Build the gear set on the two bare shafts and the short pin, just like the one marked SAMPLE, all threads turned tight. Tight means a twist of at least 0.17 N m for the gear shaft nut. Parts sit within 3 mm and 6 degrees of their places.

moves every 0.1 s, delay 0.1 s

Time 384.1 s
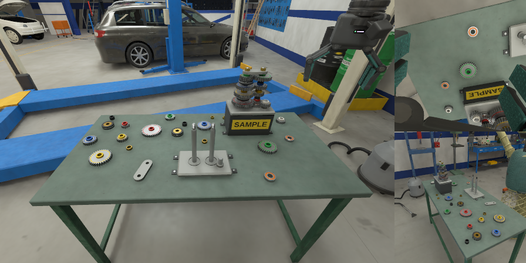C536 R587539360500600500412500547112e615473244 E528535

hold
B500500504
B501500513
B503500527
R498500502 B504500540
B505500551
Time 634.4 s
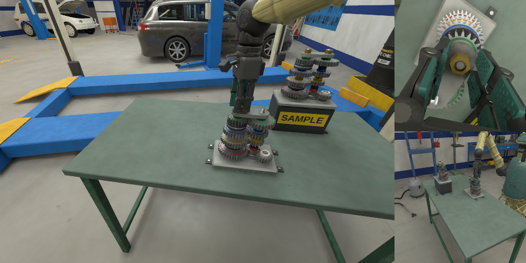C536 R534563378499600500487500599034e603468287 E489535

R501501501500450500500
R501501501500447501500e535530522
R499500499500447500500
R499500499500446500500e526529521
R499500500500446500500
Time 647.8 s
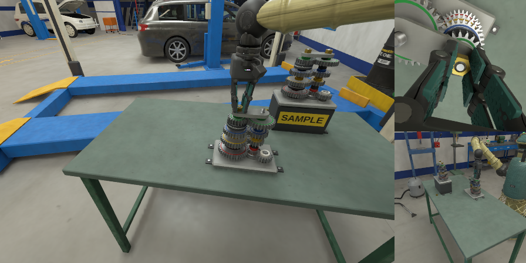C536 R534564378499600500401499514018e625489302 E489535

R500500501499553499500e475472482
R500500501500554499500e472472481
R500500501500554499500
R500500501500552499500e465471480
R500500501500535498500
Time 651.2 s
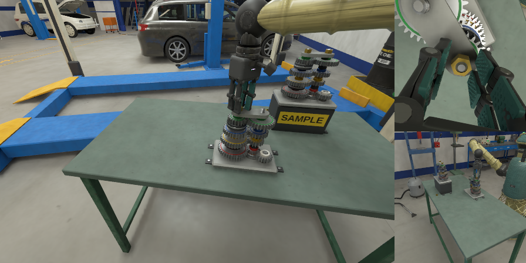C536 R534564378500600500421500439034e630498308 E489535

R500500500500447500500e509521513
R500500500500446500500
R499500500500446500500e507519512
R499500500500446500500
R499500500500447500500
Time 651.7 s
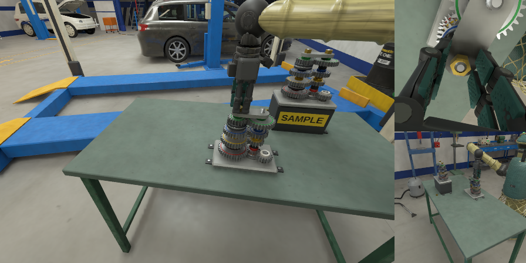C536 R534564379500600500509500400034e635509315 E489535

R500500499500447500500e505517509
R500500499500447500500
R500501500500447500500
R499500500500446500500e503516509
R499499500500446500500
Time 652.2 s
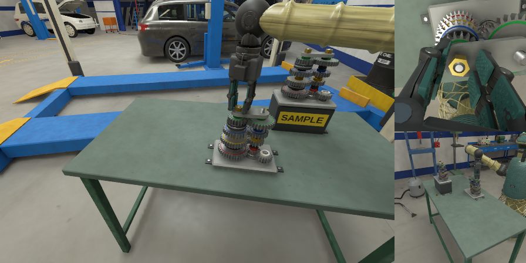C536 R534564379500600501589500454034e637517319 E489535

R500500500500447501500
R499500499500447500500e502513508
R499500499500446500500
R499500501500457500500
R500500500500478500500
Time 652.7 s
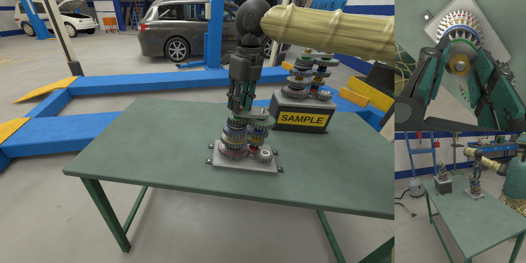C536 R534564379500600500587500549034e639525323 E489535

hold
hold
hold
R500500500500500500477
hold
hold
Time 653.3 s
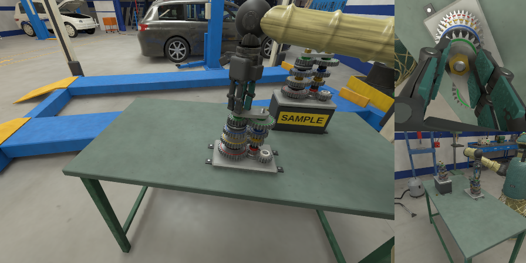C536 R534564379500600500581500559033e639526324 E489535

R500499500
hold
hold
R500499500500510500500
R500499500500531500500e499495497
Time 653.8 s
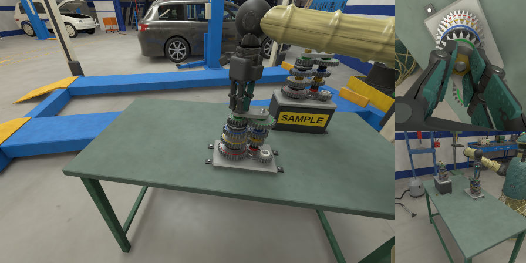C536 R534564378500600500582500558018e639526324 E489535

R500499500500547500500
R500499500500552500500e498489494
R500499500500552500500
R500499500499553500500
R500499500499553500500e497486493
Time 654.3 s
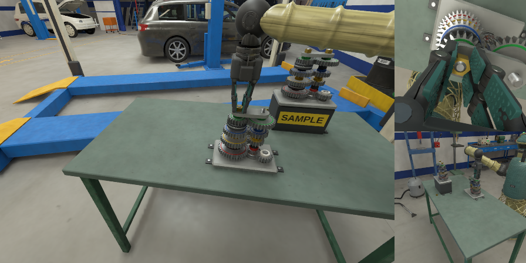C536 R534564378500600501597500475018e639521321 E489535

R500499500500553499500
R500499500500553499500e496486493
R500499500500553499500
R500499500499553499500
R500499500499554499500e494483491
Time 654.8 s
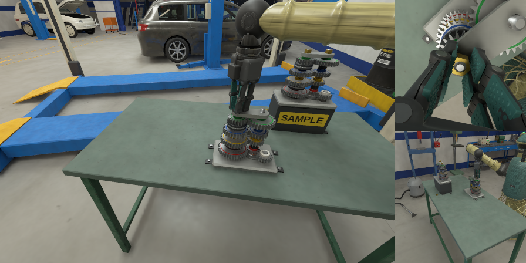C536 R534564378500600501531501405018e637514317 E489535

R500499500499554499500
R500499500499555499500e492482490
R500500500500555499500
R500500500500555499500e491479488
R500500500500555499500
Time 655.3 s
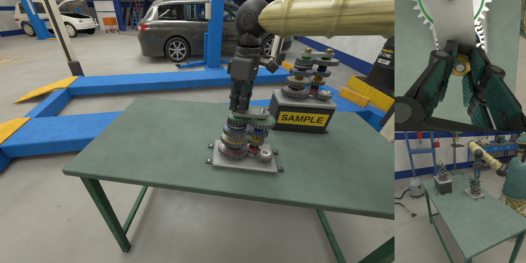C536 R534564378500600500435500424018e633504311 E489535

R500500500499555500500e488477486
R500500500499555499500e486477486
R500500500499550499500
R500500500500543499500e487480487
R500499500500535499500
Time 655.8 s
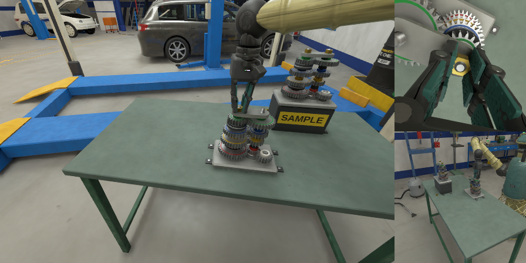C536 R534564378499600500401500511018e626492304 E489535

R500499500500529500500
R500499500500523500500
R500499500500519499500e493491495
R500499500500515499500
R500499500500512500500
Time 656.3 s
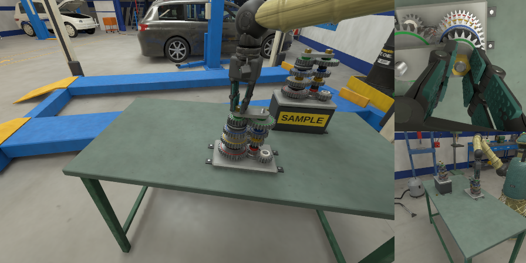C536 R534564378500600500415500553019e621485299 E489535

R500499500500508500500
hold
R500499500500503500500
hold
R500499500500502500521
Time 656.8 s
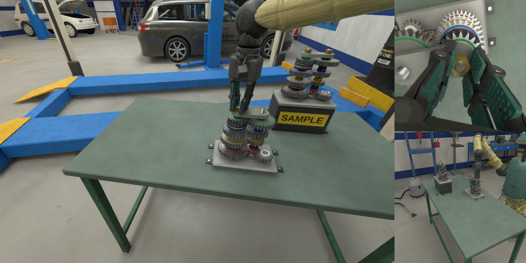C536 R534564378500600500420500560019e620483299 E489535

hold
R500500500
hold
hold
hold
R500494500
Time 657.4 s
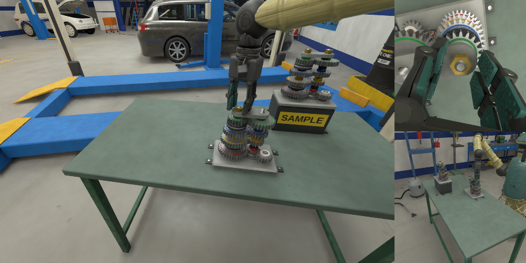C536 R534564378500600500421500561040e620483298 E489535

R501488501500499500500
R504484506499496501500
R507483511497493502500
R512490518496490502500e508514513
R516498522495486503500
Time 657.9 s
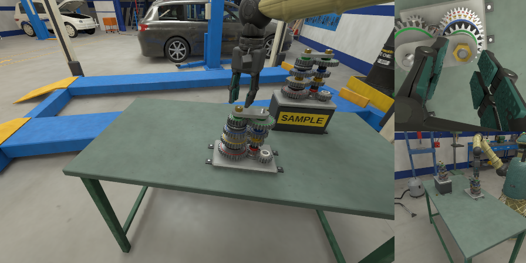C536 R536558381498600498417500556040e621484299 E489535

R519503527493482503500
R522504532492480503500
R523504534492479503500
R524504534492479502500e496522531
R525504533491479501500
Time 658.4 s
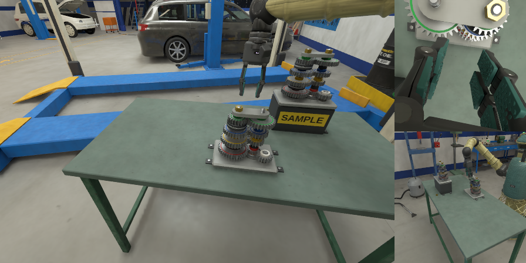C536 R547558396495598483403500526040e623495311 E489535

R525505534491478500500
R524504534491478500500
R524504534491478499500
R524504534491478497500e468506529
R524504534492478496500e458498526
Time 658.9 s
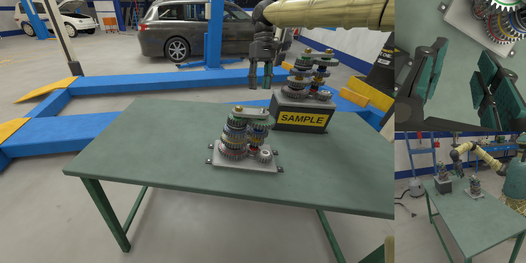C536 R561560414503594466401499486040e615504328 E489535

R523503534492478496500e452496524
R524503534492478495500e451498524
R526504535493478494500e450501524
R525503535493478494500e451506523
R525502535494477493500e451509523
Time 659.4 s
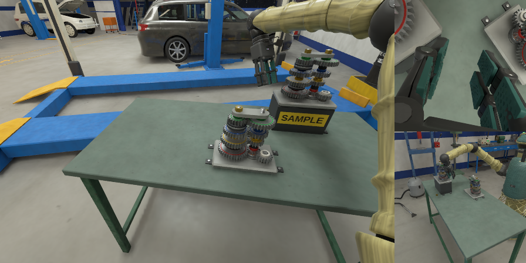C536 R575563433525587456414498448040e592505342 E489535

R525503535494477492500e453512521
R525503535495477491500e457515520
R525502536496477491500e466518518
R525502535496477491500
R525502534497478490500
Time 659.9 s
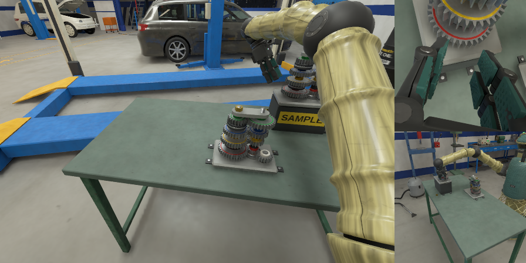C536 R589564452551577462442498419040e569514354 E489535

R520502529498481491500
R516501523499485493500
R511499517500489495500
R507499511500493496500
R502499505
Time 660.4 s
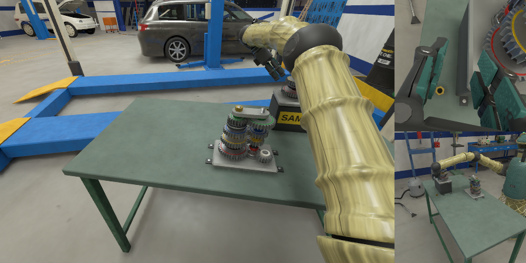C536 R599566466569568476469499405040e564522360 E489535

R500499502501498499500
hold
hold
R500504500500500500492
R500510499
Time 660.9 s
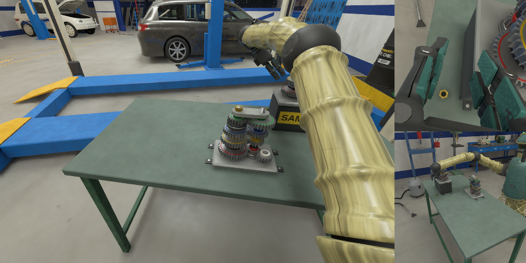C536 R600565468571567479472500404040e564522360 E489535

R500520499
R499528500
R499535500
R500539499e506509504
R500540499e507511505
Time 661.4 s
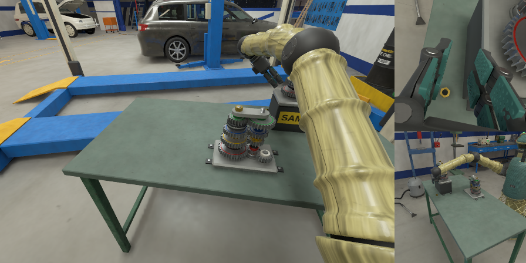C536 R600578467571567479472499404032e565524361 E489535

R500539499
R499538500
R499535499
R500525500
R500513499
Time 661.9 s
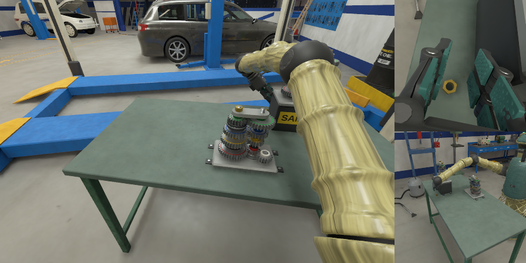C536 R600599467572567479472499404032e566531363 E489535

R499500499
R499492499
hold
R500497500
hold
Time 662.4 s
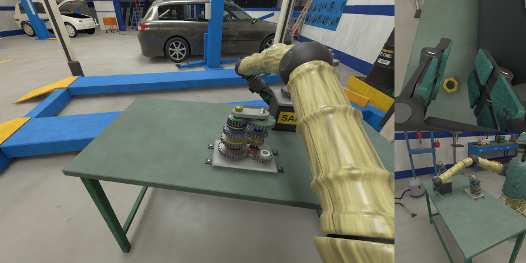C536 R600601467571567479472500404032e566531364 E489535

hold
R499504499
R499511499
R500520500
R500524500e503512504
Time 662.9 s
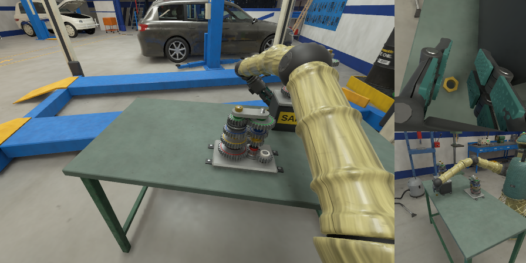C536 R600603467571567479472500404032e566532364 E489535

R499521500
R499514499
R499506499
R499500500
hold
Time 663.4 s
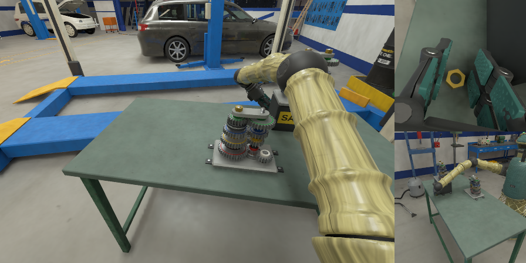C536 R600612467572567479472499404032e567536365 E489535

hold
R499500500500500500479
hold
R500499499
hold
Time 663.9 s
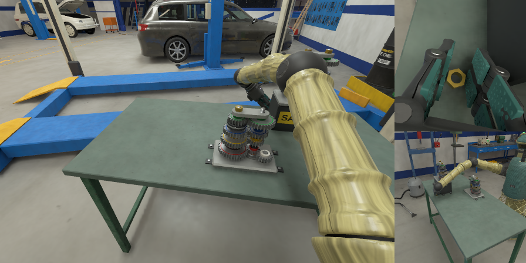C536 R600612467571567479472499404022e567537366 E489535

R500498500
R499494502
R499488504
R498476508
R498466512
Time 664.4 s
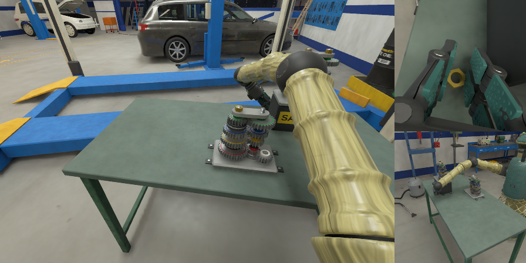C536 R600610468571567479472499404021e566536365 E489535

R496461512
R492461509500498499500
R484465502500494499500
R477467494500492499500e496463485
R470466486501489500500e501449478
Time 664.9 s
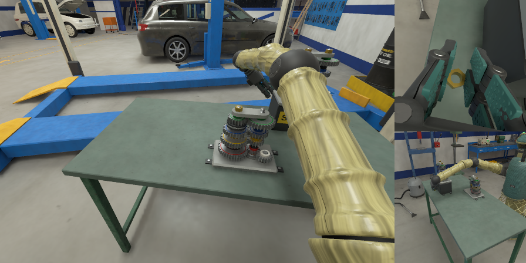C536 R596591473572567482476499403021e561534365 E489535

R466467481500487501500
R466469471500485500500
R468473463500485500500
R473477456500485501500
R477481452499485502500e517448454
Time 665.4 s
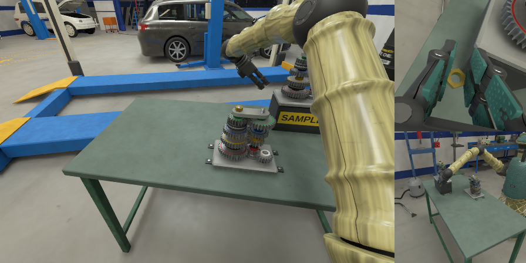C536 R579575461575566501502500400021e562502348 E489535

R480486450499485501500e521454453
R482487448499486501500e520459452
R483488447499486501500e518463452
R484489446499486501500e519467452
R485489446499486501500e520471452
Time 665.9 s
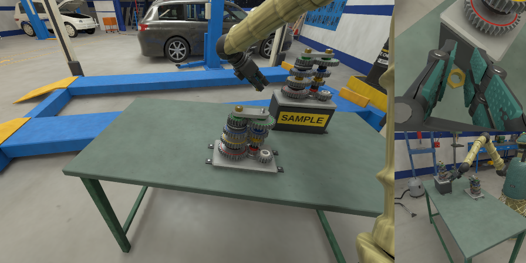C536 R568567434571566523530500405021e570477321 E489535

R484489447499486500500e521476452
R484489447499486500500e521479452
R484489447499486501500e522482451
R484489447499486501500e524485451
R484490449499487500500e536495460
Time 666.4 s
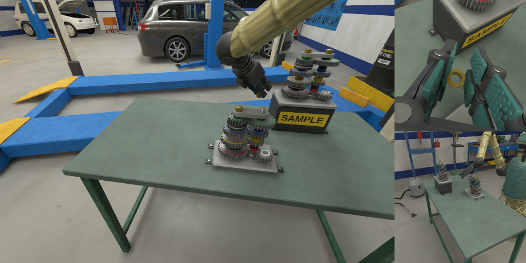C536 R559561404562566542556500417021e581463294 E489535

R487492458499489500500e556511481
R491494468499491501500e564524500
R493496474499493501500e559528506
R491494473499493500500e550528506
R490492470500492499500e545528505
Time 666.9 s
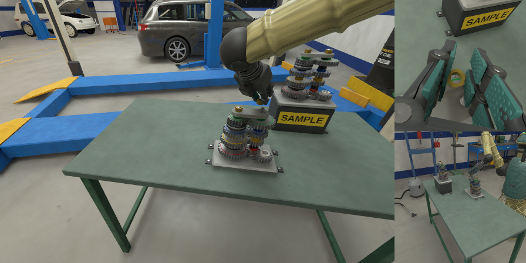C536 R552557382552567554572500430021e608469283 E489535

R491494472500492500500e537525503
R495496480499495500500e525518503
R496497489499497500500e514510503
hold
R500500500
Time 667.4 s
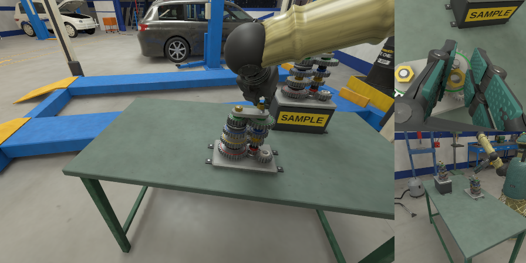C536 R548554370545566560580500440021e624480284 E489535

hold
hold
R502501504e505507506
R506502509e511514512
R510504514e516521517
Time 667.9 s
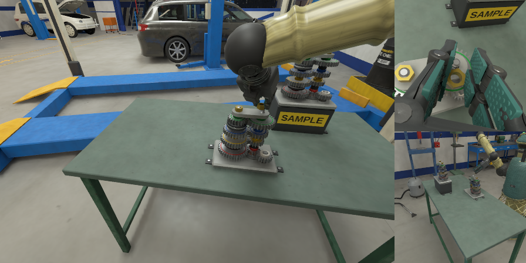C536 R549554370545566559580500440021e626481286 E489535

R511505516e518524519
R507507512e515522517
R503508506e510516514
R501507501e507513512
R500506500e506512510
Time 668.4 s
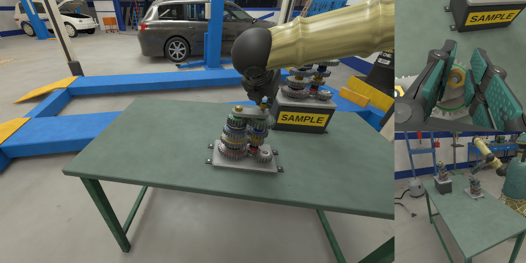C536 R553558376545567559580500440021e633492294 E489535

R500507500e505511510
R500506500e505510509
Re502506506
hold
hold
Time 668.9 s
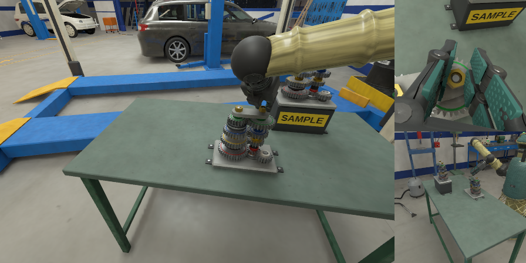C536 R553560376545567559580500440021e636497299 E489535

R500500500
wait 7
R500500500500500500515
hold
hold
hold
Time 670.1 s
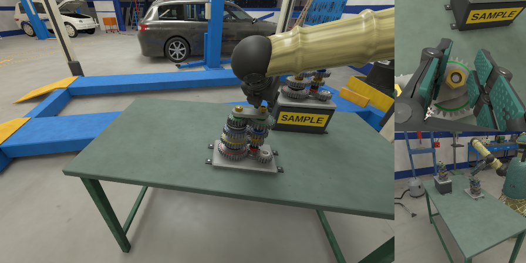C536 R553560376545567559580500440037e636497299 E489535

hold
R499501500499498501500
R499502500497495502500
R500501500494491504500e523526501
R499499500491487506500e532541505
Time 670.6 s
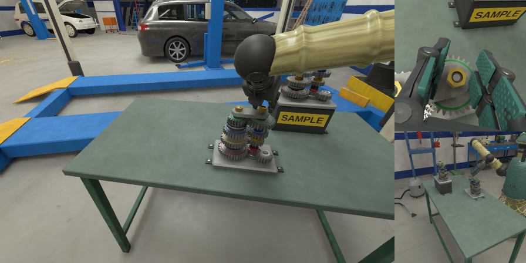C536 R553561376541569559583500444036e638499298 E489535

R500499501489485506500e532547507
R500498500488484506500e527541504
R499498500487483505500
R499498500488483504500
R499499499487484504500
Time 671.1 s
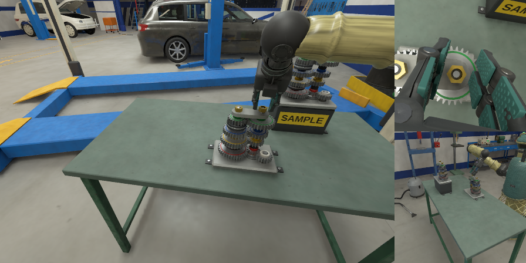C536 R553560376517585551595499470036e652518300 E489535

R499499499487484503500
R499500499487484502500
R499501499487484501500
R499502500487484501500e499508508
R499503500487484500500
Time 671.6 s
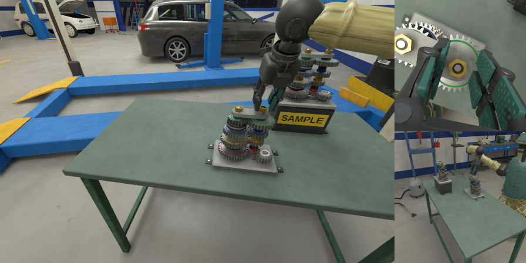C536 R552560376500595531600500500036e655524300 E489535

R500504499486484498500
R500503499487484497500
R499502499488485497500
R500502499489486498500
R500502499492490498500
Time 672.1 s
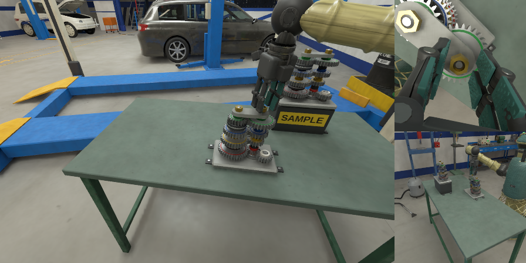C536 R552562375498600507595500530036e652524305 E489535

R499501500495494498500e494492503
R499500500
hold
hold
hold
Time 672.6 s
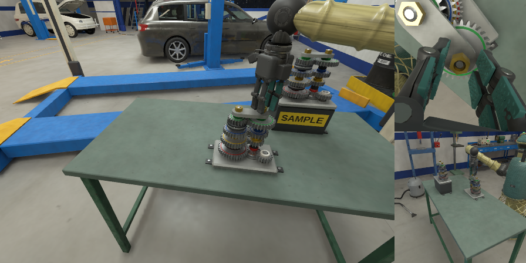C536 R553562376500600500593500537036e650522307 E489535

R499499499500500500475
hold
hold
hold
R500500500500505500500
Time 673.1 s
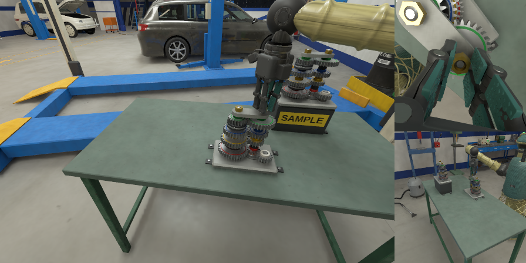C536 R552562375500600500593500537021e650522307 E489535

R500500500500524499500
R500500500500543499500
R500500501500551499500e497488493
R500500500500552499500
R501500500500552499500
